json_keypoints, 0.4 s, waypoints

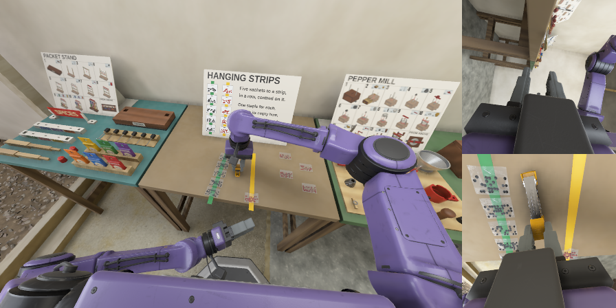R 484 2 803, -7 0 -100, 2 -100 0, 20. L 280 -46 761, 44 -90 0, 0 0 100, 30. Base. Camera 127 5 1306, 64 4 -76, 7 -100 0
{"right": {"points": [493.1, 1.8, 922.9, 483.9, 22.0, 803.3, 484.7, -17.8, 803.2]}, "left": {"points": [226.7, 62.0, 761.2, 280.0, -45.6, 785.9, 280.1, -45.4, 736.0]}, "base": [0.0, 0.0, 0.000]}

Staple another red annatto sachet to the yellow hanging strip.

{"right": {"points": [483.4, -2.3, 939.9, 472.7, 6.4, 820.3, 476.6, -13.7, 820.2]}}
